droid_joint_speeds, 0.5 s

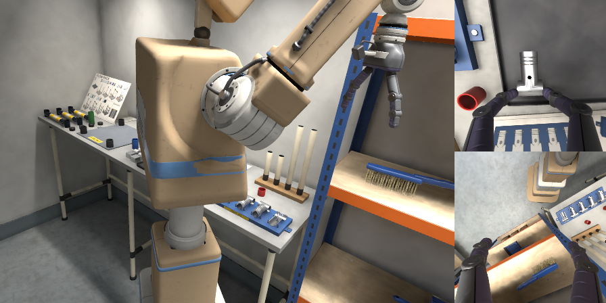R joints 149 12 -121 86 -85 57 60, 364 -188 532, 0 0 -100, 0 100 0, 126, tips 0 -74 146, 0 74 147. L joints 65 74 -117 94 -39 -10 50, 227 511 35, 0 0 -100, -55 84 0, 40, tips 0 29 146, 0 -28 146. Torso joints 689. Base. Camera -172 -676 670, 35 85 -39, 94 -34 10

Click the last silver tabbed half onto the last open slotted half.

[0.00, 0.00, 0.00, 0.00, 0.00, 0.00, 0.00, 0.00, 0.000, 0.000, 0.000, 0.000, 0.000, 0.000, 0.01, 0.01, 0.00, 0.01, -0.01, 0.00, 0.00, 0.80, 0.000, -0.010, -0.002, 0.000, 0.017, -0.003, 0.000, 0.000, 0.000, 0.000]
